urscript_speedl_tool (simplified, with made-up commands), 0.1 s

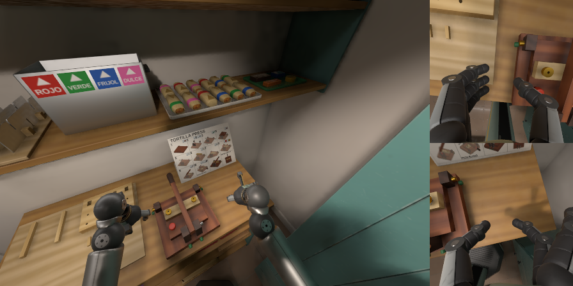R 111 638 354, -11 85 51, 95 -7 32, 39, tips 0 -30 145, 23 102 129, 0 28 147, -23 102 129. L -326 643 233, -10 98 17, 87 0 49, 43, tips 0 31 145, 23 -30 147, 0 -30 147, -23 -30 147. Base. Head 0 41. Camera 811, 0 66 75, 100 0 0

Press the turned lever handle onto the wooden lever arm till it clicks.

right: speedl(in_tool([0.000, 0.000, 0.000, 0.00, 0.00, 0.00]), a=5)
right: rq_move(176)
right: set_thumb([0.000, 0.000, 0.000])
right: set_index([0.000, 0.000, 0.000])
right: set_middle([0.000, 0.000, 0.000])
right: set_ring([0.000, 0.000, 0.000])
left: speedl(in_tool([-0.072, -0.153, -0.018, 0.00, 0.00, 0.00]), a=5)
left: rq_move(167)
left: set_thumb([0.000, 0.000, 0.000])
left: set_index([0.000, 0.000, 0.000])
left: set_middle([0.000, 0.000, 0.000])
left: set_ring([0.000, 0.000, 0.000])
set_base([0.000, 0.000, 0.00])
set_head([0.00, 0.00])
